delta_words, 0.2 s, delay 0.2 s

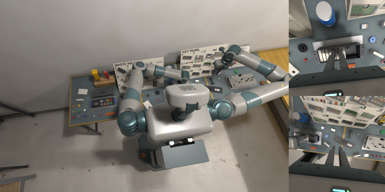R 550 1005 603, 0 100 0, 99 0 16, 16. L 288 1205 546, 0 100 0, 99 0 15, 16. Base. Camera 1265, -1 92 38, 100 1 0

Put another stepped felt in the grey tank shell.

R right 0 L left 37 up 29 near 3 ccw 4 B500500500
